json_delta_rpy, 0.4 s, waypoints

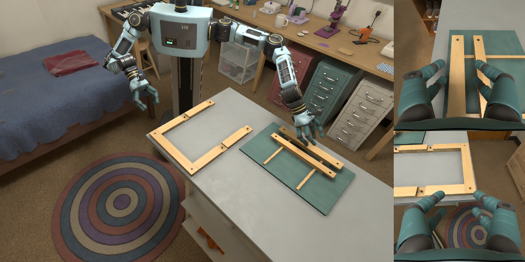R 520 -49 913, 49 59 -64, 77 -64 0, 50, tips 19 -33 131, 19 33 131, -19 33 131, -19 -33 131. L 561 701 886, 46 60 -66, 79 -61 0, 51, tips 19 34 131, 19 -33 131, -19 -33 131, -19 33 131. Base. Camera 1304 294 1625, -68 -10 -73, -17 98 3

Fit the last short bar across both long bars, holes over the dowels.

{"right": {"position": {"x": -0.5, "y": 0.2, "z": 0.3}, "rotation": {"roll": 0.0, "pitch": 0.1, "yaw": 0.0}, "grip": 0.44, "thumb": {"thumb_x": 0.0, "thumb_y": 0.6, "thumb_z": -0.6}, "index": {"index_x": 0.0, "index_y": 0.4, "index_z": -0.1}, "middle": {"middle_x": 0.0, "middle_y": 0.1, "middle_z": -0.1}, "ring": {"ring_x": 0.0, "ring_y": 0.4, "ring_z": 0.0}}, "left": {"position": {"x": -0.6, "y": 7.2, "z": -38.3}, "rotation": {"roll": -0.1, "pitch": 0.0, "yaw": 0.1}, "grip": 0.45, "thumb": {"thumb_x": 0.0, "thumb_y": -0.2, "thumb_z": 0.0}, "index": {"index_x": 0.0, "index_y": 0.3, "index_z": 0.0}, "middle": {"middle_x": 0.0, "middle_y": 0.3, "middle_z": 0.0}, "ring": {"ring_x": 0.0, "ring_y": -0.4, "ring_z": 0.1}}, "base": {"forward": -0.1, "left": 0.0, "turn_left": 0.0}}
